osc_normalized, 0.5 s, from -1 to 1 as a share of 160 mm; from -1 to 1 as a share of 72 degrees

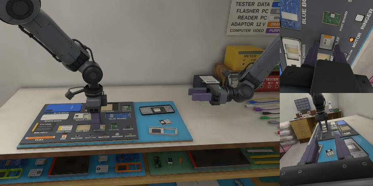R 127 -101 134, 38 93 0, 93 -38 0, 42. L 241 274 38, 0 -2 -100, -93 37 -1, 39. Base. Camera -499 472 499, 81 -42 -40, -46 -89 1

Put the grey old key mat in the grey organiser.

[0.000, 0.000, 0.000, 0.000, 0.000, 0.000, 0.12, -0.174, -0.568, 0.024, 0.008, -0.001, 0.074, 0.01, 0.000, 0.000, 0.000]
